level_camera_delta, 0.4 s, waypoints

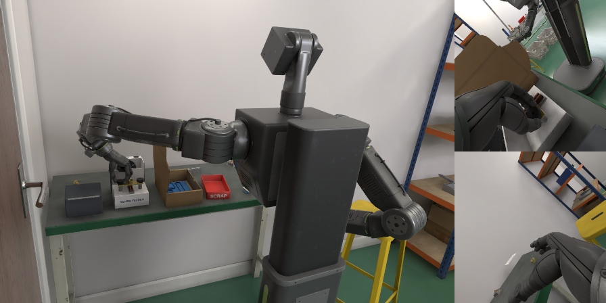R 334 564 1223, -64 -5 76, 76 -4 64, 81, tips 13 -10 103, 18 89 104, 3 90 105, -11 90 102, -24 88 86. L -356 552 1127, 0 100 0, -98 0 -19, 20, tips 12 -23 105, 20 -55 105, 5 -55 104, -9 -34 56, -18 -33 50. Base. Camera 653, 3 34 94, 100 -8 0

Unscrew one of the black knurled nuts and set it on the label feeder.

R500500500500500500500i500500500r500500500 L500502499499407500481t504472488i498513496m499512496r500500497l501499498 B500500500
